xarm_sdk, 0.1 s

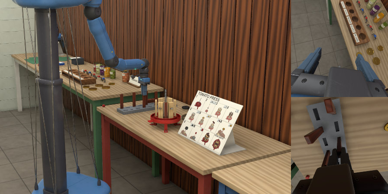R 535 -293 891, 0 0 -100, -43 -90 0, 11. L 460 512 1196, 53 41 -74, 62 -79 0, 94. Base. Camera -2069 -2100 1673, 80 55 -25, 57 -82 0
right.set_servo_cartesian([534.8, -293.5, 891.4, 180.0, 0.2, -25.2])
right.set_gripper_position(97)
left.set_servo_cartesian([460.0, 512.0, 1195.7, -179.8, -42.0, 37.9])
left.set_gripper_position(850)
base.move(0.0, 0.0, 0.0)

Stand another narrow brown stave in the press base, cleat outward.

right.set_servo_cartesian([535.0, -293.4, 901.9, 179.9, 0.2, -25.2])
right.set_gripper_position(0)
left.set_servo_cartesian([460.1, 512.2, 1195.6, -179.8, -42.0, 37.9])
base.move(0.1, 0.1, 0.0)
